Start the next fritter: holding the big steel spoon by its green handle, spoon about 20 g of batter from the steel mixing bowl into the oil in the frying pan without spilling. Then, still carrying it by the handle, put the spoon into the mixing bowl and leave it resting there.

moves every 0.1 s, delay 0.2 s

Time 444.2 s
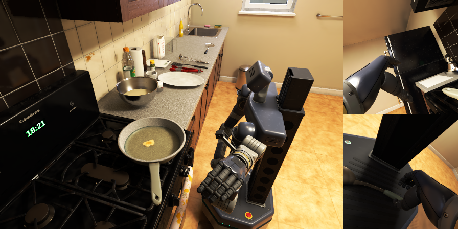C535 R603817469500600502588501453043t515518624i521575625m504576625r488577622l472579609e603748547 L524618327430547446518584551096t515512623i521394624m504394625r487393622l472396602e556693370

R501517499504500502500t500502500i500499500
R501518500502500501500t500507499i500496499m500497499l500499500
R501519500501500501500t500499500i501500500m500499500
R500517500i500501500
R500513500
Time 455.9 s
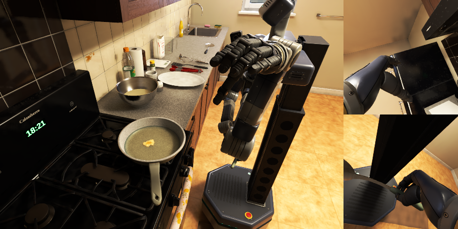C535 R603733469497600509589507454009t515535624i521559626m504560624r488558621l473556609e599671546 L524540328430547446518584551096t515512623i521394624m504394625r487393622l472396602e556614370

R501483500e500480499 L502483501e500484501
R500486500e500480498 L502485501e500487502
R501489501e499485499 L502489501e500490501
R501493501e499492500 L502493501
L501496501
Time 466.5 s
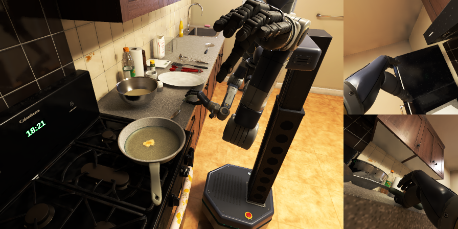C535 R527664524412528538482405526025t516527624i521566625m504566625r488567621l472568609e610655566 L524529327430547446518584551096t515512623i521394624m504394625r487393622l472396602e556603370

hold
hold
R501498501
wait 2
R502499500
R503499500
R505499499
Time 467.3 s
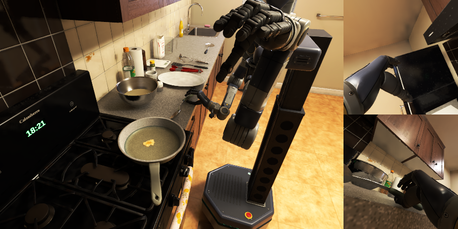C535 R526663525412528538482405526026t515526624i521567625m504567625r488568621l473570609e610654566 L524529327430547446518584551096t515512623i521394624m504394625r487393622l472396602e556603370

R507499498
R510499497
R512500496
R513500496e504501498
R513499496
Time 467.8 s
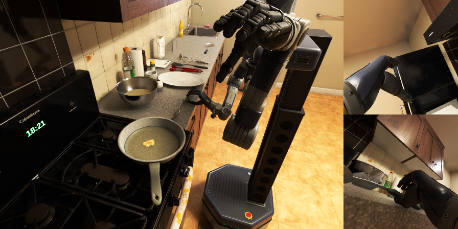C535 R529663523412528538482405526026t515526624i521567625m504567625r488568621l473570609e610654566 L524529327430547446518584551096t515512623i521394624m504394625r487393622l472396602e556603370

R512499496
R511500496
R509500497
R507500498
hold
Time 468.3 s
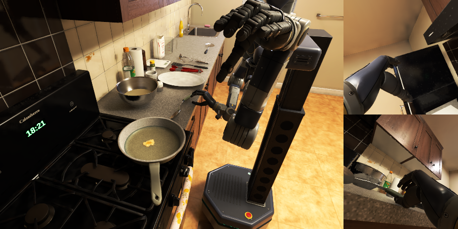C535 R535663521412528538482405526026t515526624i521567625m504567625r488568621l473570609e611655566 L524529327430547446517584551096t515512623i521394624m504394625r487393622l472396602e556603370

hold
hold
R502496501t500492500i500508500m500508500r499508501l500508500
R502492501498499499500t500485500i500516500m500515500r499516501l500513500
R502488501495497497500m500514500
R502486502493496494500t500491500l500507500
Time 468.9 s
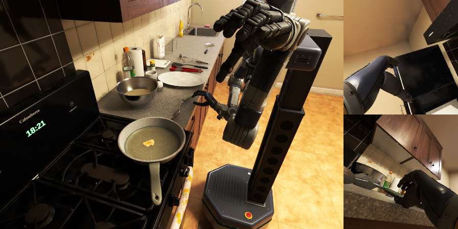C535 R537663520412528538482405526026t515526624i521567625m504567625r488568621l473570609e611655566 L524529327430547446518584551096t515512623i521394624m504394625r487393622l472396602e556603370

R501485503491494492500l500504500
R500485503488492491500m500501500
R499485504487492490500
R499486505487492490500
R497487507487492490500
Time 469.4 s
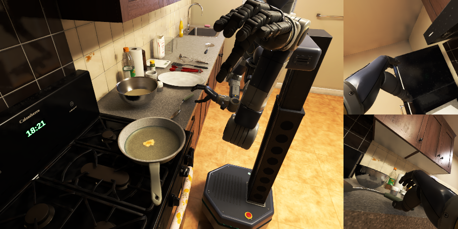C535 R537656521413543524467414538057t515511625i522583625m504583625r487583622l472585610e609650574 L524529327430547446517584551096t515512623i521394624m504394625r487393622l472396602e556603370

R496489509487492489500
R496493510487492489500
R495496510487492490500
R495498510487491490500
R495498510487491490500
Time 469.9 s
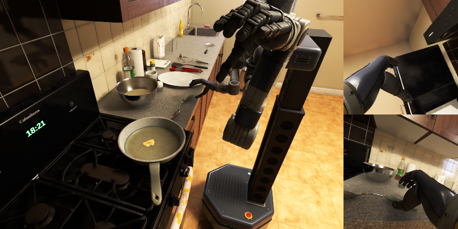C535 R535651523423564497443434550057t515511625i522583625m504583625r487583622l473585610e611640587 L524529327430547446518584551096t515512623i521394624m504394625r487393622l472396602e556603370

R495498510488492490500
R494499510487492490500
R494499511487492489500
R495499511487492489500
R495499510487492490500
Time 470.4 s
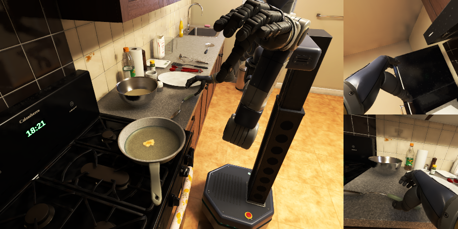C535 R532651527440574469424460552057t515511625i522583625m504583625r487583622l473585610e618626600 L524529327430547446517584551096t515512623i521394624m504394625r487393622l472396602e556603370

R494500510487492490500
R494500509488492490500
R494500509489493491500
R496499507491495493500
R498499505494496496500
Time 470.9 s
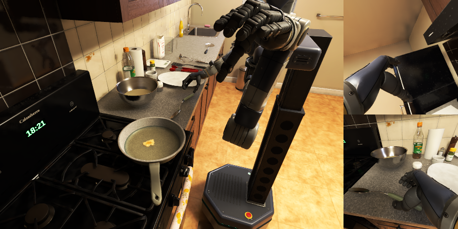C535 R529651531460574445412487546057t515511625i522583625m504583625r487583622l473585610e620604609 L524528328430547446517584551096t515512623i521394624m504394625r487393622l472396602e556603370

hold
R501500501
hold
hold
hold
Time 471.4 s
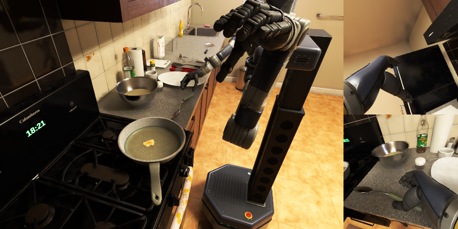C535 R527650533472570435408500540057t515511625i522583625m504583625r487583622l473585610e618593610 L524529328430547446518584551096t515512623i521394624m504394625r487393622l472396602e556603370

Rt500497500i500504501m500502500r500499499
Rt500490501i501511501m500507501r501485495l500495500
Rt500483500i501515501m501515501r502464478l503472494
Rt500481498i502518498m502520500r502461459l507454472
Rt500486498m502517499r502473456l506461455
Rr501490469l503483460
Rr501498487l500499476
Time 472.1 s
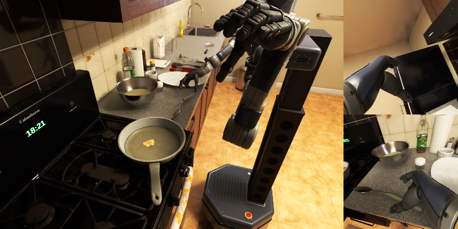C535 R527651533472570435408500540088t515495625i523599626m505597627r489549601l476557603e618593610 L524528328430547446518584551096t515512623i521394624m504394625r487393622l472396602e556603370

Rl500501494
Rt500508501i500497500m500496500r500501495l500500496
R501501499t500516501i500489500m500488500
R500503498t500516501
R499506497t500513500m500488500r500500499
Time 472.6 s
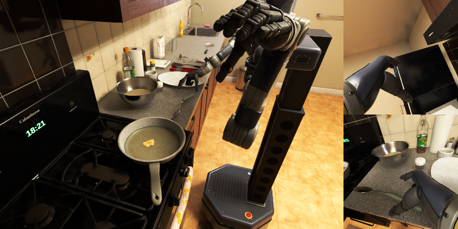C535 R527651533472570435408500540095t515492624i523600626m506604625r490540568l479539561e618593610 L524528328430547446518584551096t515512623i521394624m504394625r487393622l472396602e556603370

R499509496t500513500i500492499m500488500
R498511495t500515500i500488500m500488500
R498513495t500515500i500488500m500488500
R499513497i500488500m500488500e496513497
R500513498t500502500i500489500m500488500
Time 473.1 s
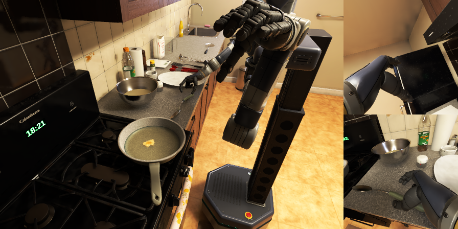C535 R526655531472570435408500540054t515515624i523583625m506585625r490540566l478539560e617599609 L524529328430547446518584551096t515512623i521394624m504394625r487393622l472396602e556603370

R501511499t500501500i500495500m500495500
R502510500t500501500i500495500m500495500
R501507501t500504499i500499499m500499499r500500499
R501504501t500502500i500498500m500498500r500499500
R502502500t500504499i500498499m500498499r500500499
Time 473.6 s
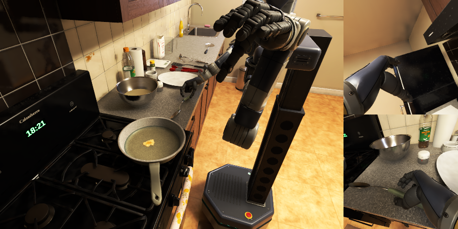C535 R526662530472570435408500540035t515522624i523572625m506572626r490540566l478539560e617606608 L524529328430547446518584551096t515512623i521394624m504394625r487393622l472396602e556603370

R503500500t500499500i500499500m500499500r500500501
R504499499t500504500i500499500m500498500r500500499
R505499498t500498501i500502501m500501501r500500501
R506499498t500504500i500499500m500498500r500500499
R507500498t500498500i501500500m500501500r500500501
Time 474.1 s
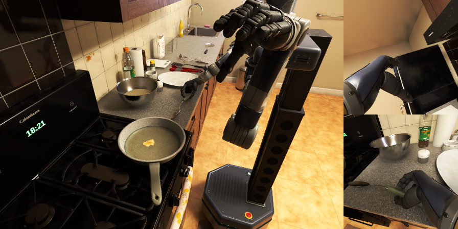C535 R526663529472570435408500540029t515525624i523570625m506570625r490540566l478539560e617608607 L524528328430547446518584551096t515512623i521394624m504394625r487393622l472396602e556603370

R507500498t500498500
R507499497
R507499497
R506500498
Ri499500500r500500499
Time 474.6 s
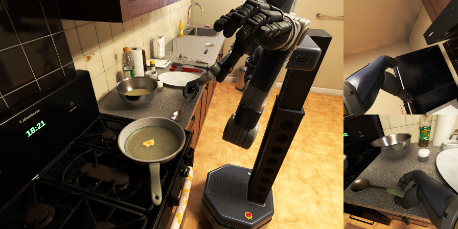C535 R530662528471570435408500540032t515524624i524570625m506571625r490540567l478539560e620610607 L524528328430547446518584551096t515512623i521394624m504394625r487393622l472396602e556603370

R503500500
hold
hold
hold
R500501500
R498503500
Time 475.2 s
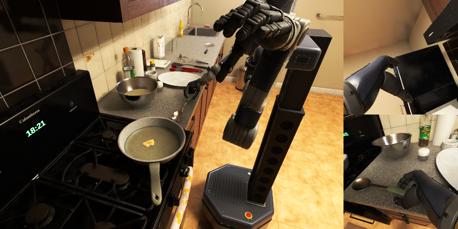C535 R531663527472570435408500540032t515523624i523570625m506571625r490540566l478539560e622610607 L524529328430547446518584551096t515512623i521394624m504394625r487393622l472396602e556603370

R497504500
R498504500500501500500
hold
hold
hold
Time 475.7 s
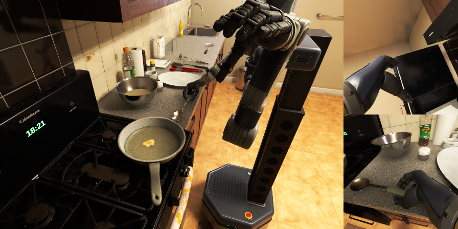C535 R529665527471570435409500540032t515523624i523570625m506571625r490540566l478539560e621612606 L523529328430547446518584551096t515512623i521394624m504394625r487393622l472396602e556603370

R501500500t500505500i500496500m500495500
hold
Rt500505500m500495500
Rt500504500i500496500m500495500
Rt500504500i500496500m500495500
Rt500504500m500495500
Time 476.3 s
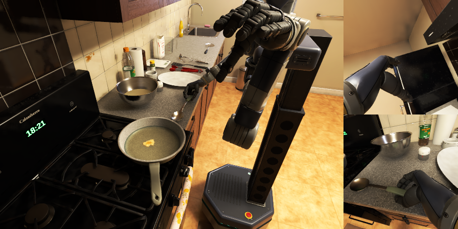C535 R529665527471570435409500541023t515528624i523566625m506566625r490540566l478539560e620613606 L524529328430547446518584551096t515512623i521394624m504394625r487393622l472396602e556603370

Rt500499500i500501500m500495500
Rt500505499i500498500m500498499
Rt501511497i500496499m500496498r500500498l501500498
Rr500500497
Rt501508498m500497498l501500497
R501499500t500509498i499496499m500496498r500500497
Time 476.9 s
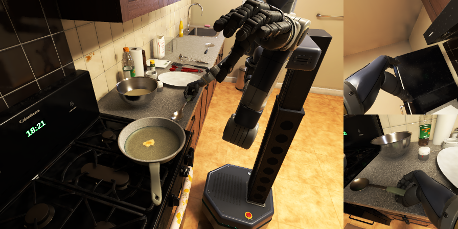C535 R529665527471570435409500541018t515530625i524564625m506562626r490540565l479539559e620613606 L524529328430547446518584551096t515512623i521394624m504394625r487393622l472396602e556603370

Rr500500497l501500497
hold
Rm500495498r500500497l500500498
Rl500500498
hold
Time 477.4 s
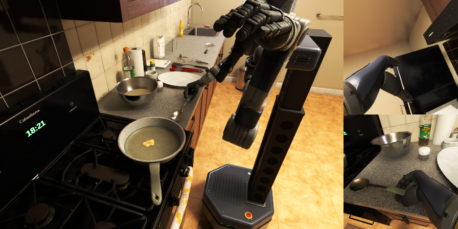C535 R529665527471570435409500541017t515531624i524564625m506562625r490540561l479539555e620613606 L524528328430547446518584551096t515512623i521394624m504394625r487393622l472396602e556603370

Rr500501498l500501498
hold
hold
Rr499501499l500501499
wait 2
R501498500t501509498r500501499l500501499
R500495501
R498491502e492487504
R494488503r500502499e488483505
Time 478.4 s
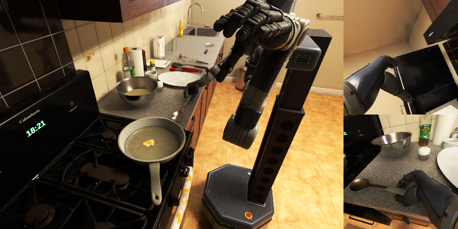C535 R529664527471570435409500541017t515531624i524564625m506562625r490541557l478541551e620613606 L524529328430547446518584551096t515512623i521394624m504394625r487393622l472396602e556603370

R489486505
R484485506t501510497i499495499
R482485506t501511496i499494498m500494497
R483486506t501512496m500493497
R488489506i499493498
